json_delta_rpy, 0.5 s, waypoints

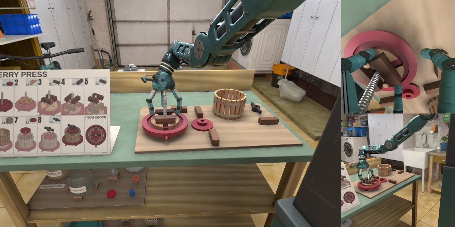R 552 148 76, -8 1 -100, 40 -91 -4, 102, tips 0 -60 153, 51 29 153, -52 30 153. Base. Camera -198 272 458, 86 -17 -47, -20 -98 0

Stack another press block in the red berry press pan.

{"arm": {"position": {"x": -8.0, "y": -2.4, "z": 37.0}, "rotation": {"roll": 1.5, "pitch": -5.0, "yaw": -1.9}, "grip": 0.71, "thumb": {"thumb_x": 0.0, "thumb_y": -1.5, "thumb_z": 0.0}, "index": {"index_x": 1.9, "index_y": 0.9, "index_z": 0.0}, "middle": {"middle_x": -1.0, "middle_y": 0.0, "middle_z": 0.0}}, "base": {"forward": -0.2, "left": 0.0, "turn_left": 0.0}}
